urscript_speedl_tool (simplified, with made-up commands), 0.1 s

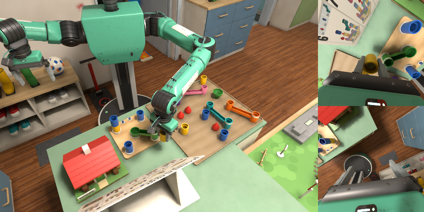R -514 490 640, 0 100 0, -97 0 -23, 110. L 13 688 494, 1 100 0, -76 0 65, 37. Base. Camera 1561, -1 71 70, 100 1 0

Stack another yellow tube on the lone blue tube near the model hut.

right: speedl(in_tool([0.002, 0.005, 0.002, 0.00, 0.00, 0.00]), a=5)
right: rq_move(0)
left: speedl(in_tool([0.164, 0.150, -0.043, 0.00, 0.00, 0.00]), a=5)
left: rq_move(195)
set_base([0.000, 0.000, 0.00])
